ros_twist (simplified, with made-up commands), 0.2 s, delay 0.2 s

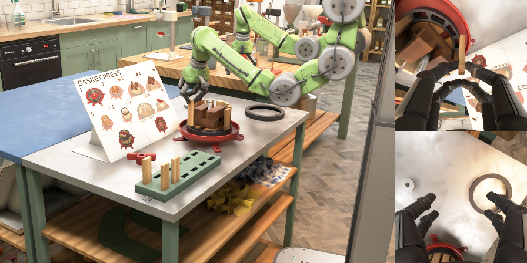R 479 -342 193, 5 -19 -98, -98 -21 -1, 89, tips 19 -52 147, 18 53 147, -18 53 147, -18 -52 147. L 568 95 181, 29 -34 -89, 76 65 0, 6, tips 18 12 146, 18 -10 146, -18 -5 145, -18 5 145. Base. Camera 87 1549 630, 28 -89 -36, -95 -30 2

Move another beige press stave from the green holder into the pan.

right_twist: {linear: {x: 0.000, y: 0.000, z: 0.000}, angular: {x: 0.00, y: 0.00, z: 0.00}}
right_gripper: {position: 0.089}
right_thumb: {thumb_x: 0.000, thumb_y: 0.000, thumb_z: 0.000}
right_index: {index_x: 0.000, index_y: 0.000, index_z: 0.000}
right_middle: {middle_x: 0.000, middle_y: 0.000, middle_z: 0.000}
right_ring: {ring_x: 0.000, ring_y: 0.000, ring_z: 0.000}
left_twist: {linear: {x: 0.002, y: -0.004, z: -0.005}, angular: {x: 0.04, y: 0.01, z: 0.03}}
left_gripper: {position: 0.000}
left_thumb: {thumb_x: 0.000, thumb_y: 0.000, thumb_z: 0.000}
left_index: {index_x: 0.000, index_y: 0.000, index_z: 0.000}
left_middle: {middle_x: 0.000, middle_y: 0.000, middle_z: 0.000}
left_ring: {ring_x: 0.000, ring_y: 0.000, ring_z: 0.000}
cmd_vel: {linear: {x: 0.000, y: 0.000}, angular: {z: 0.00}}
